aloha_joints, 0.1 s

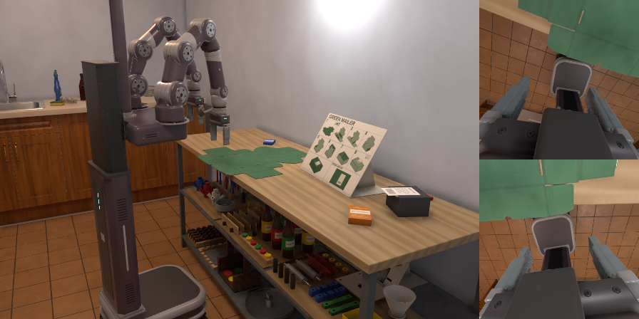R joints -17 19 27 120 0 14 17, 331 -113 165, 0 1 -100, 0 -100 -1, 94. L joints -1 15 23 118 0 24 1, 368 175 210, 0 1 -100, 0 -100 -1, 94. Torso joints 784. Base. Camera -652 -1655 602, 56 78 -28, 81 -58 -1
[-0.015, 0.268, 0.398, 2.052, 0.000, 0.423, 0.014, 1.00, -0.301, 0.323, 0.478, 2.103, 0.000, 0.239, 0.301, 1.00, 0.784, 0.000, 0.000, 0.000]

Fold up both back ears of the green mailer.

[-0.023, 0.268, 0.397, 2.053, -0.004, 0.425, 0.026, 1.00, -0.293, 0.322, 0.479, 2.105, 0.007, 0.236, 0.287, 1.00, 0.784, 0.014, 0.042, -0.062]
